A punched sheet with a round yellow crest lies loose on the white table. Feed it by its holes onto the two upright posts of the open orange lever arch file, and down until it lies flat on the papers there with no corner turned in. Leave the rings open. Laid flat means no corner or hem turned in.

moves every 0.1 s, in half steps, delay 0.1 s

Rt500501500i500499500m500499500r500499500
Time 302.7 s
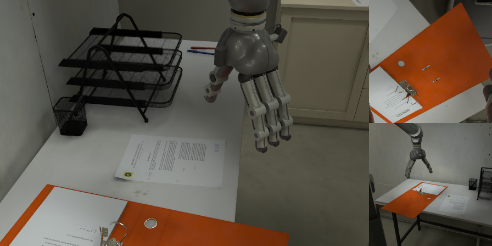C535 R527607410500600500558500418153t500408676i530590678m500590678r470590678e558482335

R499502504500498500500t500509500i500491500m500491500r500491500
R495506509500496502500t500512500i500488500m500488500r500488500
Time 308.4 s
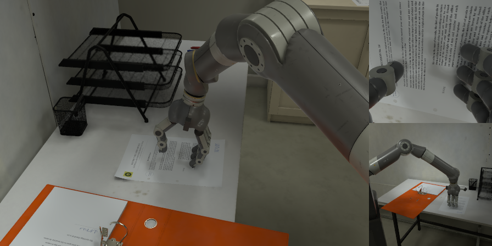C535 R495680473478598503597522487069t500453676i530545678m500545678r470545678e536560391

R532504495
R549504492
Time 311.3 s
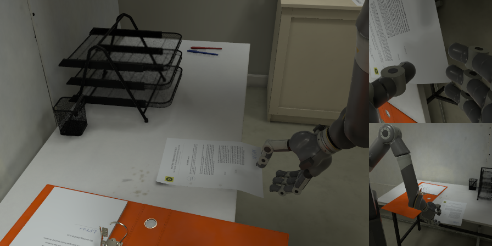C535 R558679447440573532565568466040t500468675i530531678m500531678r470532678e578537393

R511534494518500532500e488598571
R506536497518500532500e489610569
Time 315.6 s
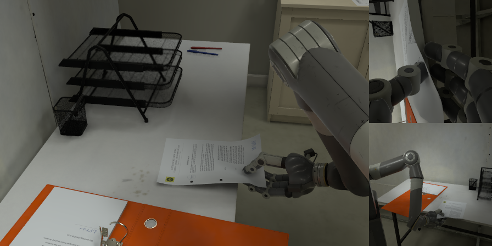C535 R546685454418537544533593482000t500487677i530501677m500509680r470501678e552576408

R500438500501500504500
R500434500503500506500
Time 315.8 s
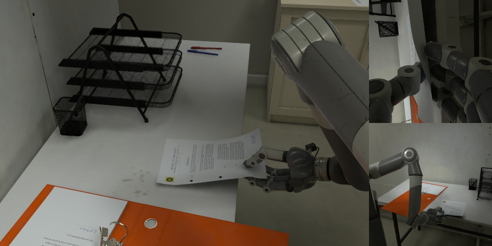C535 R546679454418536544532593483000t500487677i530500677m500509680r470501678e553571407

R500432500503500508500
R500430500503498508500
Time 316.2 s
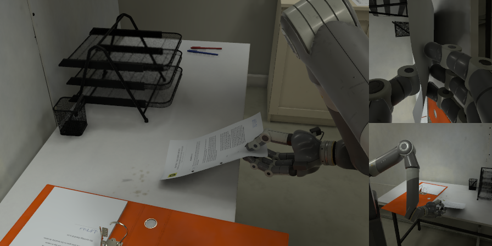C535 R545662454416531545527595486000t500487677i530500677m500509680r470501678e556556400

R502442500503500508500
R500458500503498506500
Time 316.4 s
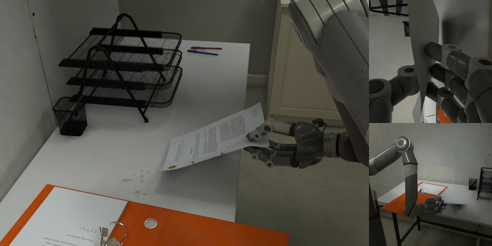C535 R546656454416528546525596487000t500487677i530500677m500509680r470501678e556554399

R500476500503498506500
R500490502
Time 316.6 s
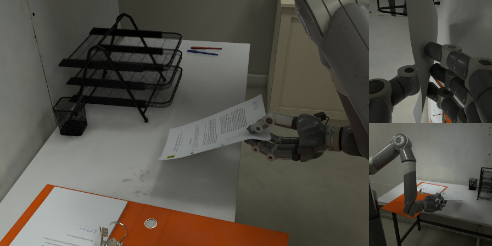C535 R546651454415526546523597488000t500487677i530500677m500509680r470501678e558550397

hold
hold
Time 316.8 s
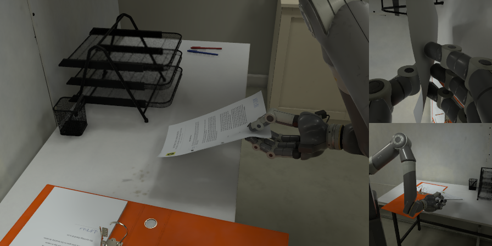C535 R546650454415524546521597489000t500487677i530500677m500509680r470501678e558550397

hold
hold
hold
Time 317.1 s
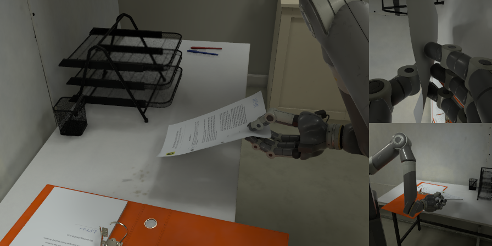C535 R546650454414524546521597489000t500487677i530500677m500509680r470501678e559550397

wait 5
R494498499
R485498496500496500500
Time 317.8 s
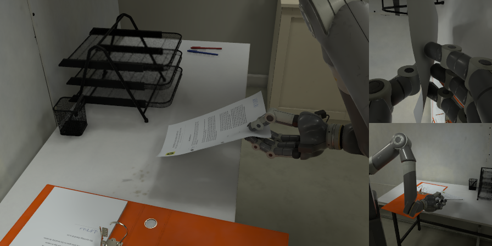C535 R546650454414524546521597489000t500487677i530500677m500509680r470501678e559550397

R473498495500492500500
R461498495500488500500
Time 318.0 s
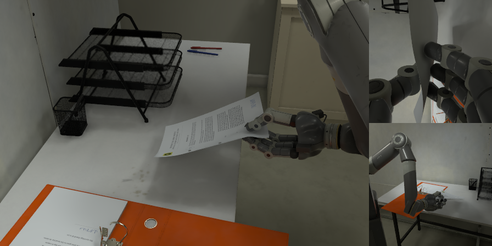C535 R542650453413524543522597489000t500487677i530500677m500509680r470501678e557550397

R446498491500484500500
R433498487500480500500
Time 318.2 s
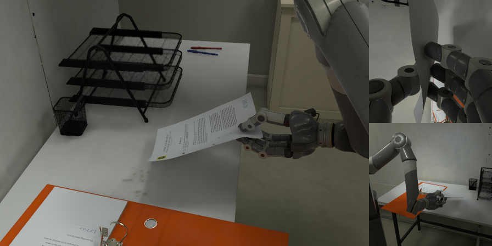C535 R538650453411524539522597490000t500487677i530500677m500509680r470501678e556550396

R421498487500476500500
R412498487500474500500
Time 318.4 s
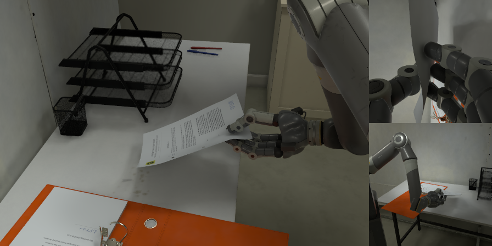C535 R530649451408524532523597492000t500487677i530500677m500509680r470501678e554550395

R410496485500474502500
R410496485500474502500
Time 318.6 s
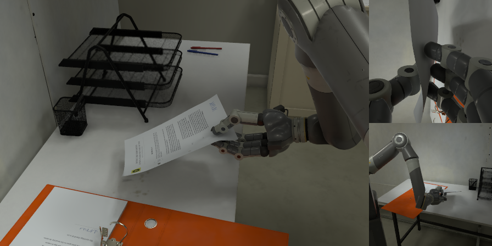C535 R520649449405524522523597495000t500487677i530500677m500509680r470501678e550550393

R410496485500472500500
R408498485500472500500
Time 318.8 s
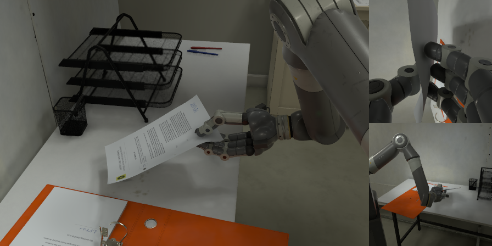C535 R507649447403523509523597498000t500487677i530500677m500509680r470501678e545552392

R410496485500474500500
R412498485500474500500
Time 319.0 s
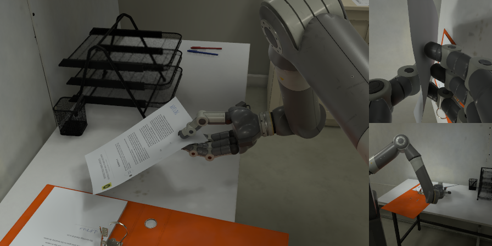C535 R497649445403523499523597500000t500487677i530500677m500509680r470501678e542554391

R416498484500474502500
R424500481500474502500e471526497
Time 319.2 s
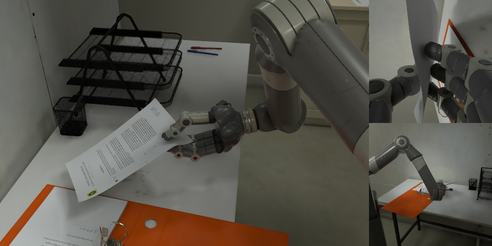C535 R487648443403523489523597502000t500487677i530500677m500509680r470501678e539556390

R431502477500474500500
R435504475500472500500
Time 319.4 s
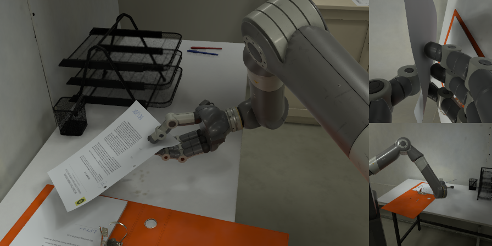C535 R482649441404523481522597504000t500487677i530500677m500509680r470501678e537558390

R441508474500472500500
R449508472500472500500
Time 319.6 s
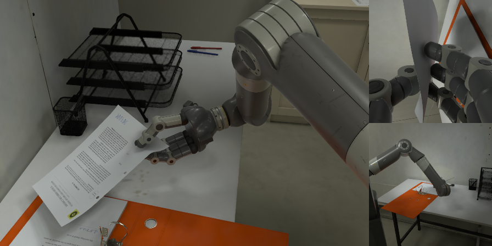C535 R474649438407523471522597506000t500487677i530500677m500509680r470501678e535561390

R450508470500472502500
R450510470500472500500
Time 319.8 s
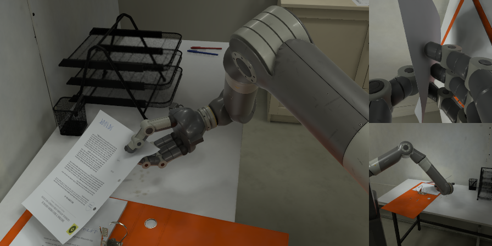C535 R467651434412522458520597510000t500487677i530500677m500509680r470501678e532566392

R450510470500472500500
R450508470500472500500
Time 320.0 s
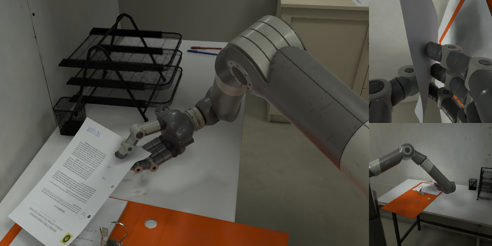C535 R462652430417523449519597512000t500487677i530500677m500509680r470501678e531571393

R452510470500472500500
R452510470502472500500
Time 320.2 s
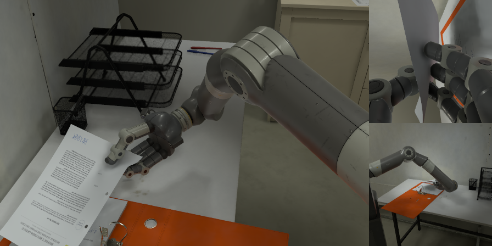C535 R458652428422523442518597513000t500487677i530500677m500509680r470501678e530573393

R455508471500474502500
R459506474500478502500
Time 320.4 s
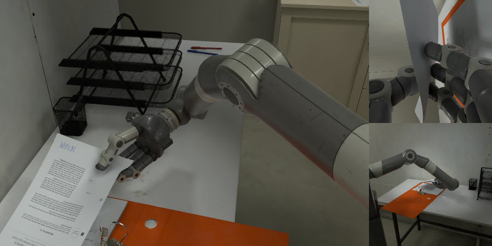C535 R451654423430523432516597516000t500487677i530500677m500509680r470501678e528582394

R468506479500484500500
R475504484500486500500
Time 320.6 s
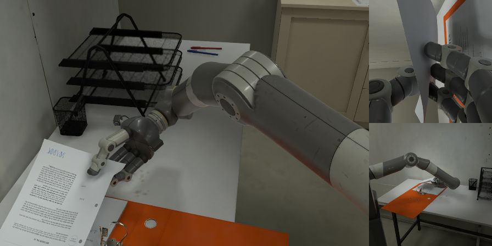C535 R448654421435523427515597517000t500487677i530500677m500509680r470501678e527586395

R484502489500490500500
R491502493500496500500
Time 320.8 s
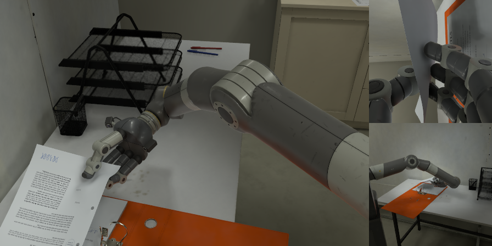C535 R446655420438523425514597518000t500487677i530500677m500509680r470501678e526589395

R495500497
hold
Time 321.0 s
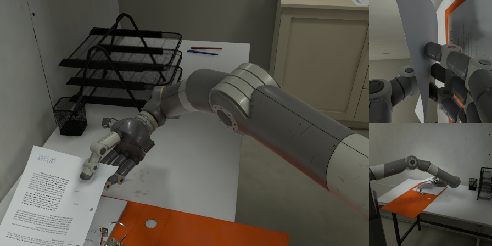C535 R445655419439523424514597518000t500487677i530500677m500509680r470501678e526590395

R500500500
hold
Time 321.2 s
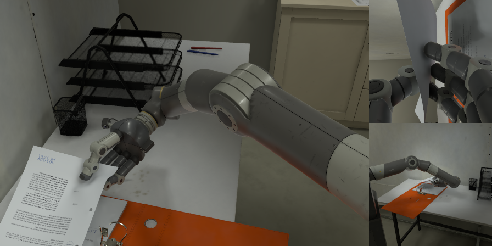C535 R445655419439523424514597518000t500487677i530500677m500509680r470501678e526590395

hold
hold
hold
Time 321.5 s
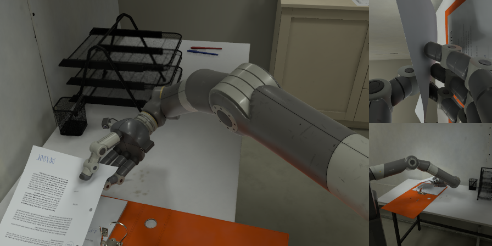C535 R445655419439523424514597518000t500487677i530500677m500509680r470501678e526590395

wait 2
R500504500500498500500
R500510500502498502500
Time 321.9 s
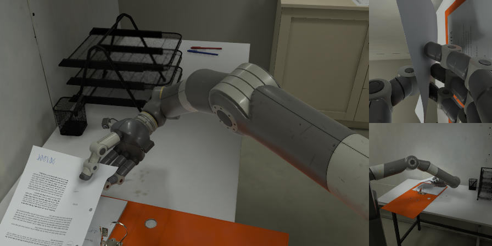C535 R445655419439523424514597518000t500487677i530500677m500509680r470501678e526591395

R500520502504498501500
R500528502506498501500
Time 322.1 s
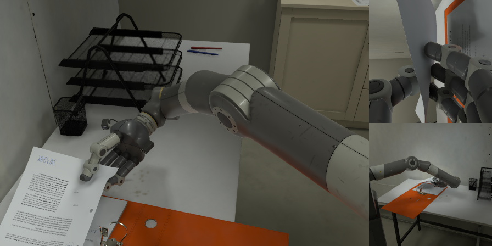C535 R445656419439523424514597519000t500487677i530500677m500509680r470501678e526591395

R501534504509498503500
R501536504509498503500
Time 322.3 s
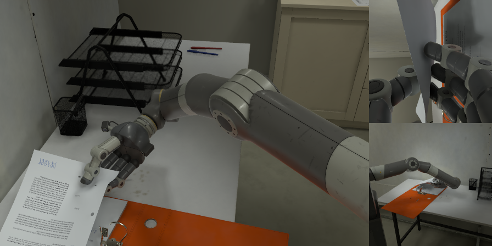C535 R445660420440525424513597522000t500487677i530500677m500509680r470501678e526595396

R500534502511496504500
R498528502513496504500
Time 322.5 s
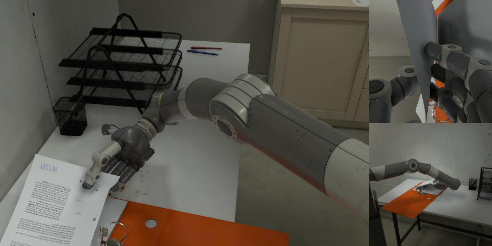C535 R445663420441526424512596524000t500487677i530500677m500509680r470501678e526597396

R498522502515496506500
R500516502517494507500
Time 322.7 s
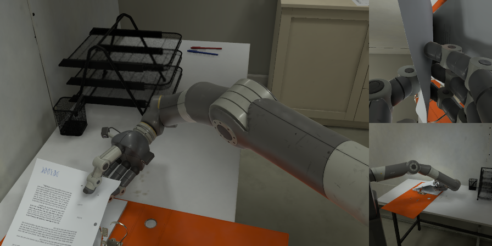C535 R445667420442530424509595530000t500487677i530500677m500509680r470501678e526599396

R500514502517494507500
R500514502517494507500
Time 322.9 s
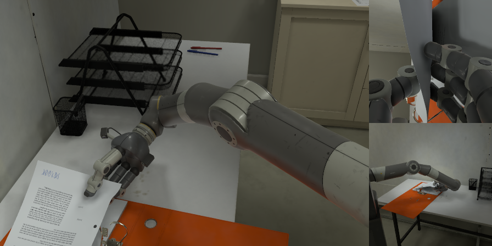C535 R445669421443533425506593537000t500487677i530500677m500509680r470501678e526599396

R500514500519494507500
R500514500519494507500
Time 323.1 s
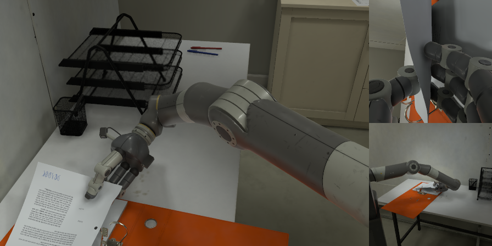C535 R445671421443537426502590543000t500487677i530500677m500509680r470501678e525598396

R500512500517494505500
R500512502513496504500e488500492
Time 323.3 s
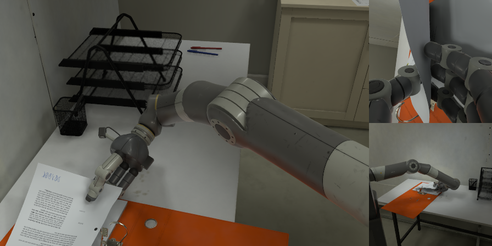C535 R445673421444540428499587549000t500487677i530500677m500509680r470501678e525596395

R500508502509496505500e495500493
R500506500507498503500
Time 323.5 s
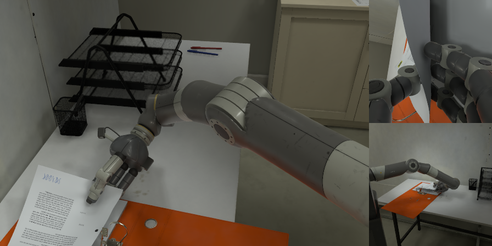C535 R445674421445543428496585553000t500488677i530500677m500509680r470501678e524597394

hold
hold
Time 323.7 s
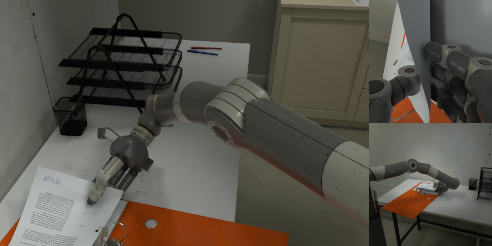C535 R445674421445543429495583555000t500488677i530500677m500509680r470501678e524596394

hold
hold
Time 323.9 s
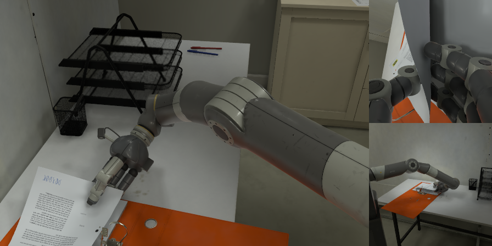C535 R445674421445544429495583555000t500488677i530500677m500509680r470501678e524596394

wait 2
R500500500500498500500
R500500500500496500500
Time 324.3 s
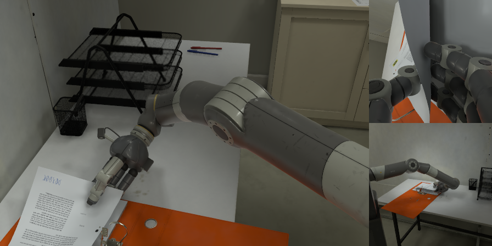C535 R445674421445544429495583555000t500488677i530500677m500509680r470501678e524597394

R498500500500494500500
R498500498500494500500
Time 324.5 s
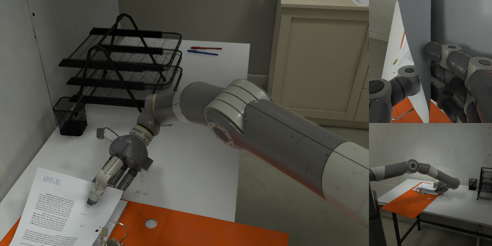C535 R445675421447544428494583555000t500488677i530500677m500509680r470501678e524599395

R498500500500496500500
R498500500500496500500
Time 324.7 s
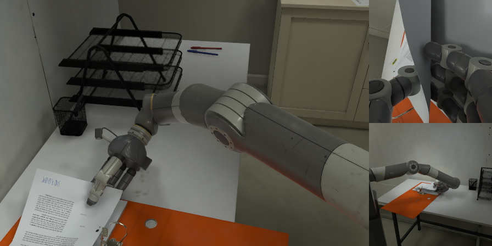C535 R445675421448544427493583555000t500488677i530500677m500509680r470501678e525600395

R500500500
hold
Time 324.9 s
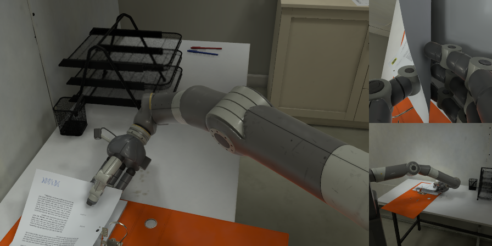C535 R444675421449544426492583555000t500488677i530500677m500509680r470501678e525601395

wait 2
R500498502
R503498504
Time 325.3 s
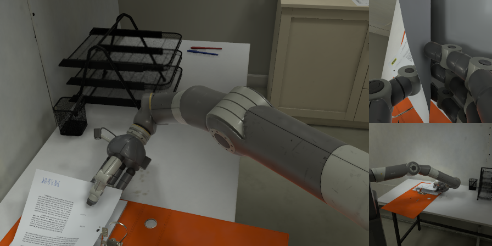C535 R445675421449544426492583555000t500488677i530500677m500509680r470501678e525602395

R503500508
R501500508
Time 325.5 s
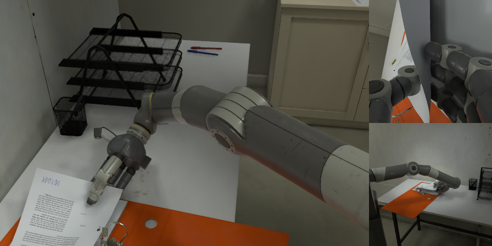C535 R445674422449544426492583555000t500488677i530500677m500509680r470501678e525602396

R501500506
R503500504
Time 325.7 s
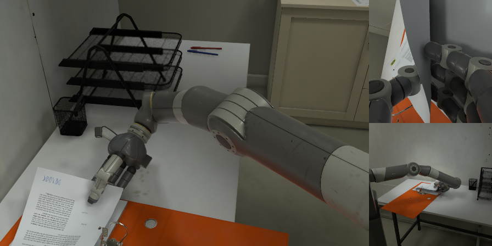C535 R445674423449544426492583555000t500488677i530500677m500509680r470501678e526603396

hold
R500500500
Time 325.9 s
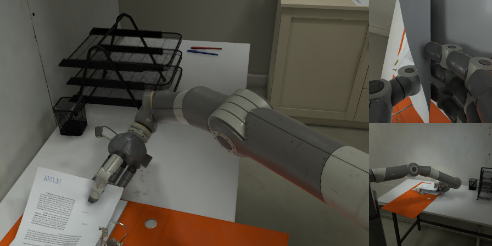C535 R445674423449544426492583555000t500488677i530500677m500509680r470501678e526604396

hold
hold
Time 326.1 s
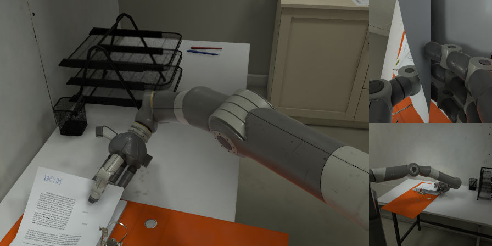C535 R445675423449544426492583555000t500488677i530500677m500509680r470501678e526604397

hold
Rt500505498i500502500m500495498r500502500
R500498500499502496500t500499499i500509501m500501499r500509501
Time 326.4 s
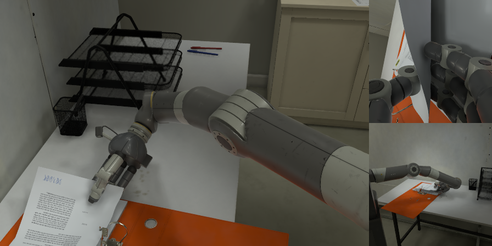C535 R445675423449544426492583555000t500488677i530501677m500509680r470501677e526604397

R500498500497504492500t500493499i500516501m500507498r500516501
R500498500495504493500t500492499i500516500m500509498r500516500
